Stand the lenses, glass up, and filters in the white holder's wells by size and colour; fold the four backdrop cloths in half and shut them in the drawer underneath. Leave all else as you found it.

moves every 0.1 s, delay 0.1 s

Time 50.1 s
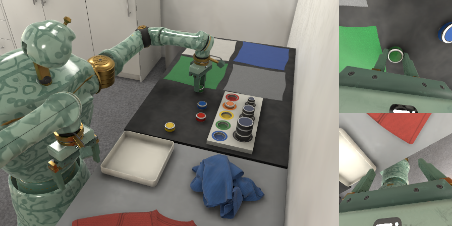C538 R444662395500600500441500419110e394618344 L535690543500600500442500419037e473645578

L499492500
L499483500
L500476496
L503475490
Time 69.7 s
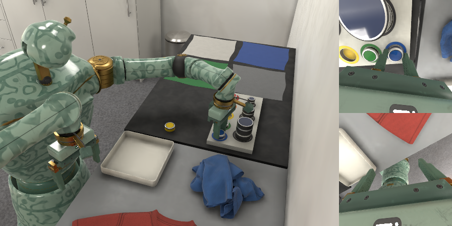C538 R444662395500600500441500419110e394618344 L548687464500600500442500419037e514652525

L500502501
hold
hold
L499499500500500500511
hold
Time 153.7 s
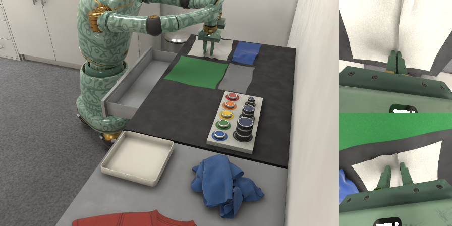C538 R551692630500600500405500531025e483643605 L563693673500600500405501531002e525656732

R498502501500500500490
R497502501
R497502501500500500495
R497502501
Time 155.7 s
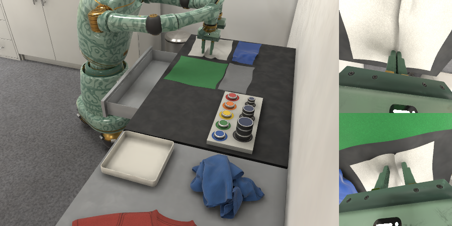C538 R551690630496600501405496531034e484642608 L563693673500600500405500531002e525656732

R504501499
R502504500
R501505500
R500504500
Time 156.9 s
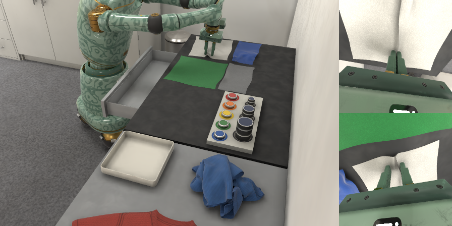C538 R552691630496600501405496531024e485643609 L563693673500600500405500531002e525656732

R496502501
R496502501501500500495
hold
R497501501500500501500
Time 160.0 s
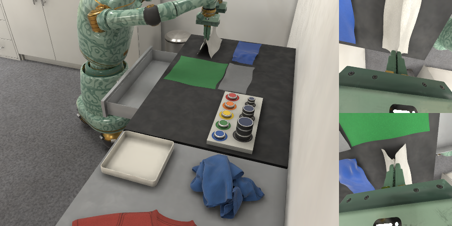C538 R547669632500600500405500531002e481629606 L561668673500600500405500531002e523637729

R489486504 L490483503
R485491505 L487487505
R483494506 L484490506e501489517
R480496507 L480494507
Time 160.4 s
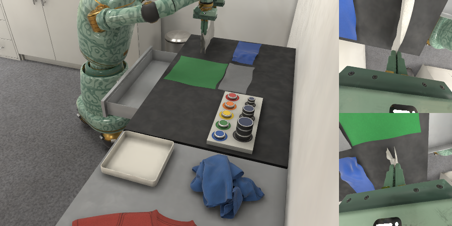C538 R542664633500600500405500531002e478627602 L557661674501600500405501531002e524632734

R479497508e493504486 L478497508
R480498507 L478499508500500501500
R482499506 L479499507
R484498506 L482498506
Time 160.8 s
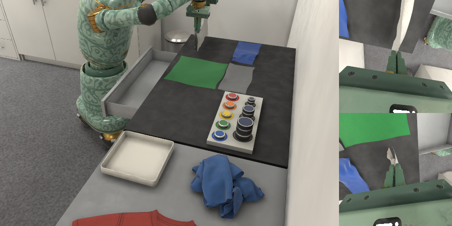C538 R534663636500600499405500531002e475628596 L548660677501600500405501531002e525630742

R486499505 L486498505
R490499504 L489499504
R493499502 L492499503
R496499501
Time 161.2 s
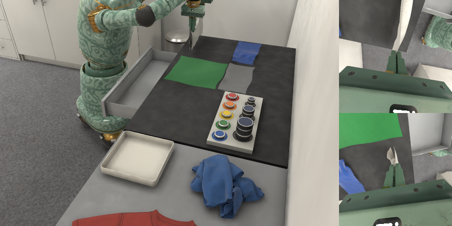C538 R528663638500600499405500531002e474628594 L542660679500600500405500531002e525629745

hold
L499500500
hold
hold
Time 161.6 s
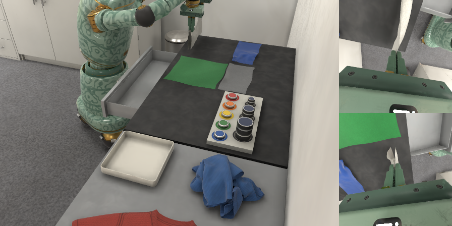C538 R528663638500600500405500531002e474628594 L542660680500600500405500531002e525629745

hold
hold
B499497500
B495489500
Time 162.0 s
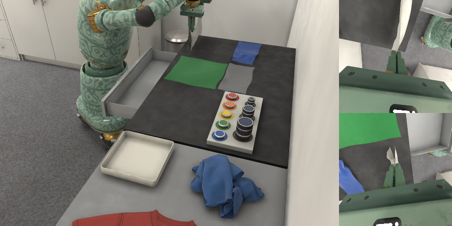C538 R528663638500600499405500531002e474628594 L542660680500600500405500531002e524629745

B490478500
R497498499501500499500 B485467500
L498498499 B481458500
B479454500
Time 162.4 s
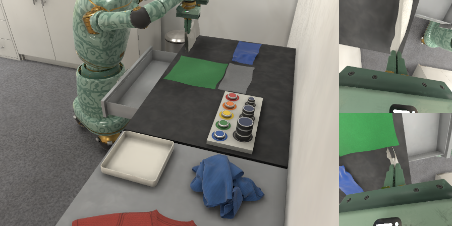C538 R519663629500600500405500531002e463628582 L533660670500600500405500531002e514629734

B478451500
B478451500
B479453500
B481458499
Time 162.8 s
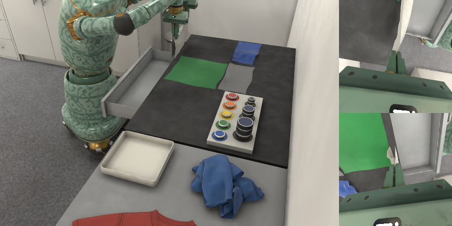C538 R505663614500600500405500531002e452628569 L519660655500600500405500531002e502629721

B484466500
B489476500
B494486500
R501500501
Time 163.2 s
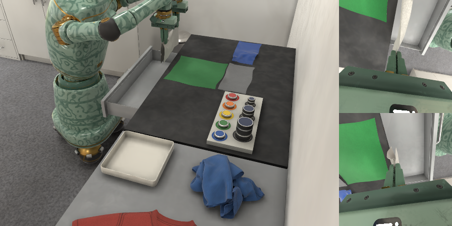C538 R494662601500600500405500531002e440628557 L508660643500600500405500531002e491629709

hold
hold
hold
hold
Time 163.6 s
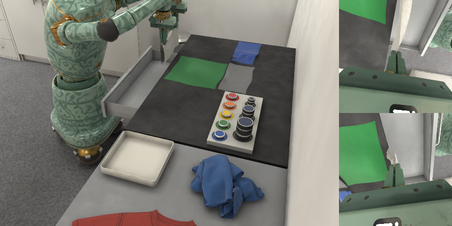C538 R493663601500600500405500531002e439628556 L507660642500600500405500531002e490629708

hold
hold
hold
hold
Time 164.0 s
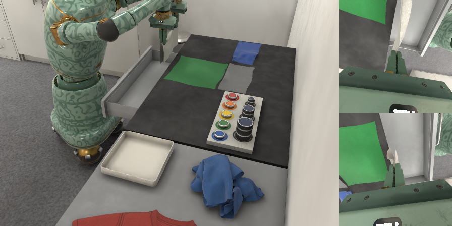C538 R493663601500600500405500531002e440628556 L507660642500600500405500531002e490629708

hold
hold
hold
hold
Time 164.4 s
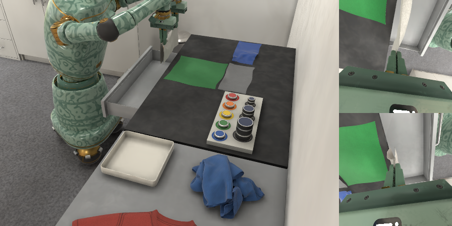C538 R493663601500600500405500531002e440628556 L507660642500600500405500531002e490629708

hold
hold
hold
hold
R499502500 L499502500
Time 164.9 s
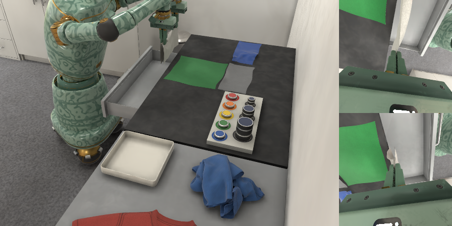C538 R493663601500600500405500531002e440628556 L507660642500600500405500531002e490629708

R499506500 L499506500
R499511500 L500510500
R499514500 L500513500
R499516500 L499515500
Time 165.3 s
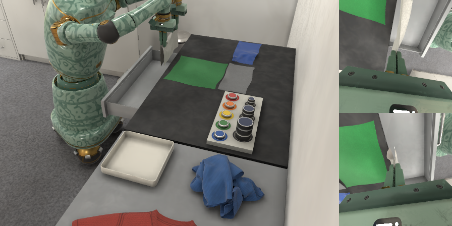C538 R493667600500600500405500531002e440631555 L507664642500600500405500531002e491632708

R499517500 L499516500
R499518500 L499517500
R499519500 L499518500
R499518500 L499518500
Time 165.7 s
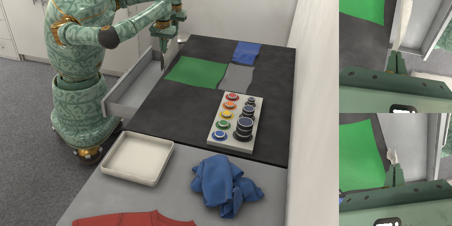C538 R493676600500600500405500531002e440637553 L507672642500600500405500531002e492637709

R499518500 L500517500
R499518500 L500517500
R500518499 L499518499
R499518499 L499517499
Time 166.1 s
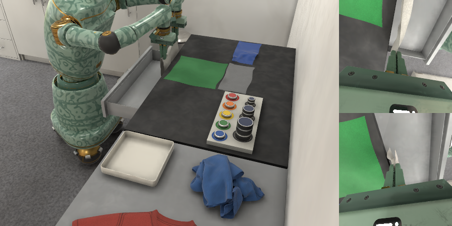C538 R493683600500600500405500531002e440641552 L507679641500600500405500531002e493642709

R499518500 L499517500e501517500
R498518501 L498517500
R497518501 L498518501
R495517501 L495517502
